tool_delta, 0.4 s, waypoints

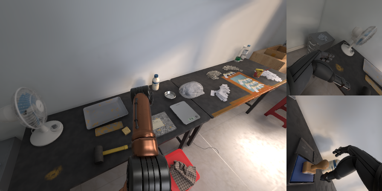R 28 717 800, 24 77 60, -37 -50 79, 70, tips 12 -2 105, 20 81 106, 5 81 105, -8 34 55. L -492 563 2, 31 34 89, 92 -36 -18, 81, tips 13 10 103, 18 -89 104, 3 -89 105, -11 -90 102. Camera 820, 0 68 74, 100 0 0

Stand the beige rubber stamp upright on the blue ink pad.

R494508427500500500501t500499500i500501500m500501500r500500499 L500500500
